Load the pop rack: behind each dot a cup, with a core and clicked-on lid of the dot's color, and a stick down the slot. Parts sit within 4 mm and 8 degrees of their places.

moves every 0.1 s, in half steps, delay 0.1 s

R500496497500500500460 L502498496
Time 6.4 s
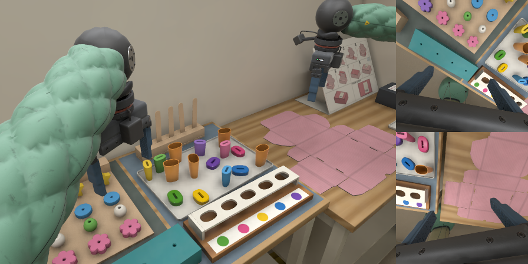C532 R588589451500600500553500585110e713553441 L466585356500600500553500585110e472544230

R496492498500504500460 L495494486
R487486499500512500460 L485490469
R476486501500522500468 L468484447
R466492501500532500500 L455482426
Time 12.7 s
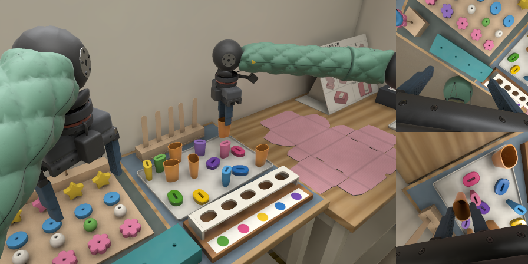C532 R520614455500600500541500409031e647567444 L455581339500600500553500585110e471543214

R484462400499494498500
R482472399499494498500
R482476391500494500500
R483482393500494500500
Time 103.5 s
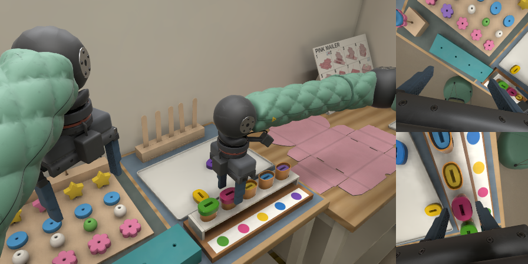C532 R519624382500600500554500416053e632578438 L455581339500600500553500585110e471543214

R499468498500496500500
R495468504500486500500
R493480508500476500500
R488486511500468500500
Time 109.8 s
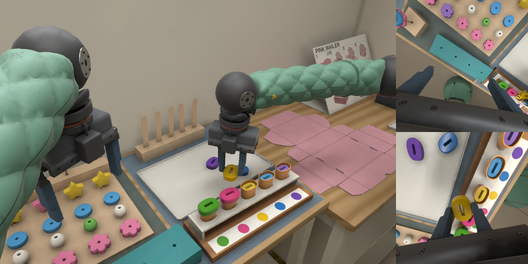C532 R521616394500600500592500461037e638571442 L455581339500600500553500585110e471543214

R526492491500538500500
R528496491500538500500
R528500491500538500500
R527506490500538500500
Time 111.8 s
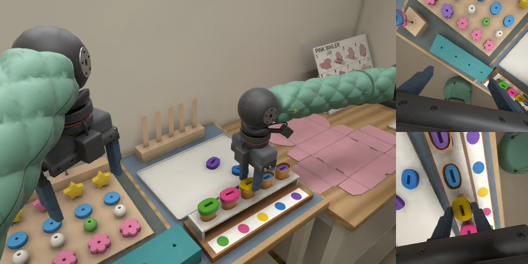C532 R532624391499600500554500416037e648577443 L455580339500600500553500585110e471543214

hold
R502512499
R502504499
R502502499
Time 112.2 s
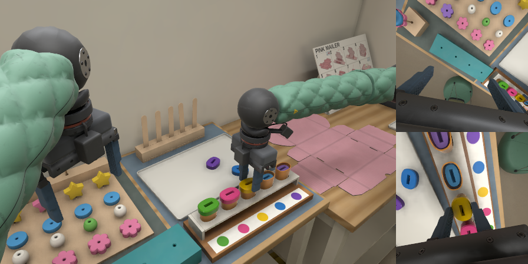C532 R532625391500600500554500416037e647577443 L455581339500600500553500585110e471544215

hold
hold
hold
R502496496500500500500
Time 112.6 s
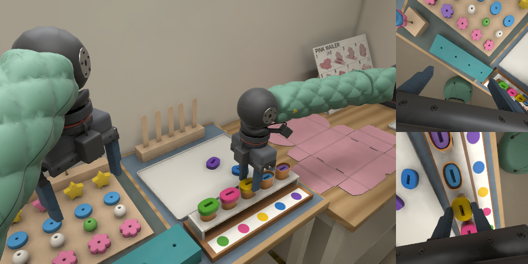C532 R532624391500600499554500416037e647577443 L455581339500600500553500585110e471543214

hold
hold
hold
R502496499500500500516
hold
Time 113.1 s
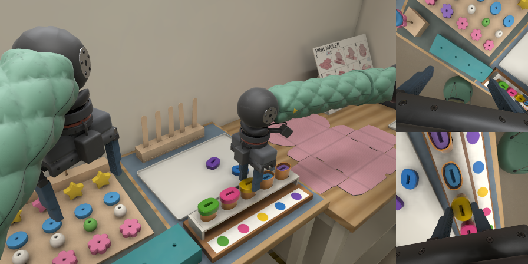C532 R532624391500600499554499416037e648577443 L455581339500600500553500585110e471543214

hold
hold
hold
R500482497
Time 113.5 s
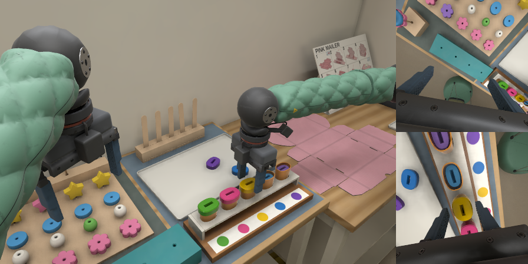C532 R532624392500600499554499416053e648577443 L455580339500600500553500585110e471543214

R502464499503502500500
R501458522503512500500
R501468549500522500500
R500492574500532500500
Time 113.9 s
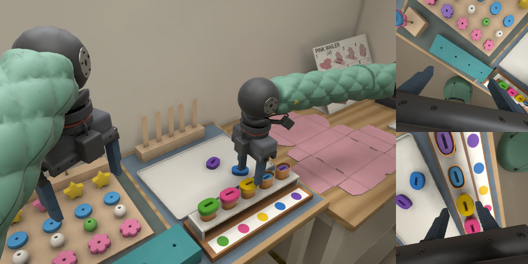C532 R532618395500600500549500413053e648575443 L455581339500600500553500585110e471543214

R500516592500538500500
R500534592500540500500
R499544590500540500500
R499556583502540499500
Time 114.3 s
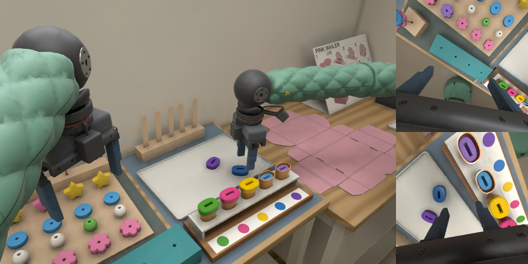C532 R532623414500600499523499403053e654575444 L455581339500600500553500585110e471543214

R499560570502538499500
R500558550503532500500
R502546526501520502500
R502526509
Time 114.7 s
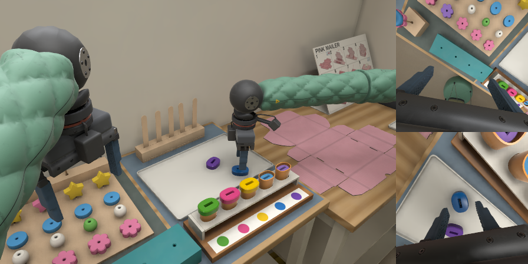C532 R532636427500600500498500400053e657579444 L455581339500600500553500585110e471543214

hold
hold
hold
R499504496
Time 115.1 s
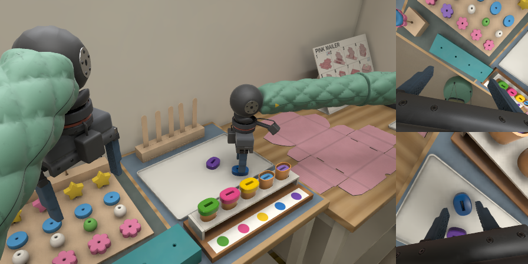C532 R532638428500600500497500400053e658580443 L455580339500600500553500585110e471543214

R501512494
R501518494
R500516497
R500510497
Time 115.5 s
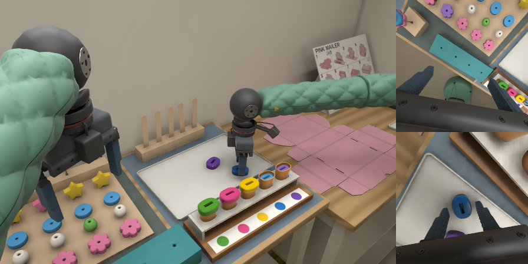C532 R532641428500600500497500400053e658581443 L455581339500600500553500585110e471543214

hold
R500498497
R500498497500500500477
hold
hold
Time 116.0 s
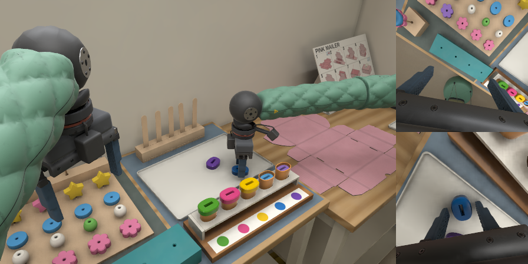C532 R532643428500600499497499400053e658582443 L455581339500600500553500585110e471543214

hold
hold
hold
R502484499
R502462496500500500490e487484502
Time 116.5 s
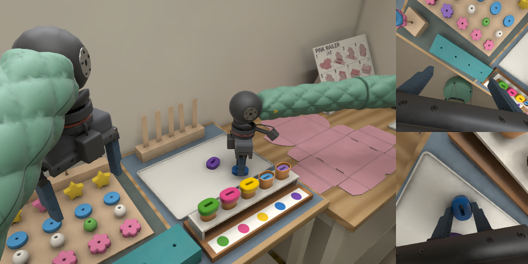C532 R532643428500600499497499400038e658582443 L455581339500600500553500585110e471543214

R508440484500492500500e488478504
R517422465502478499500
R526422448500468500500
R529428439500462500500
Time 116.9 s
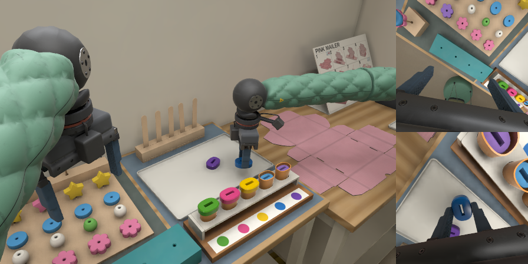C532 R534630423500600500507500400037e659577444 L455581339500600500553500585110e471543214

R531446437500460500500
R530456436500460500500
R531468437499460498500
R529476439499460498500
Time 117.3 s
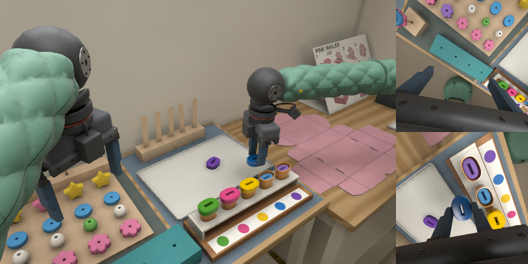C532 R540620410499600500535500406037e662573445 L455580339500600500553500585110e471543214

R525488447500466500500
R519504459500476500500
R511512474499486498500
R504506489
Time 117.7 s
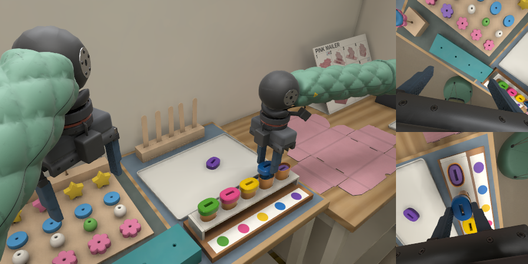C532 R545619401500600500555500416037e663573445 L455581339500600500553500585110e471543214

hold
hold
hold
R500504497501498502500
R500512497501496502500
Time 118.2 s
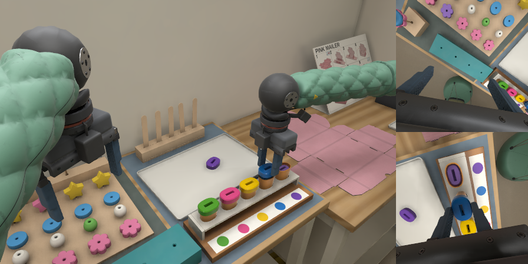C532 R545620400501600500556499417037e663573445 L455581339500600500553500585110e471543214

R500516497500496500500
R500516497
R500516497
R500516497
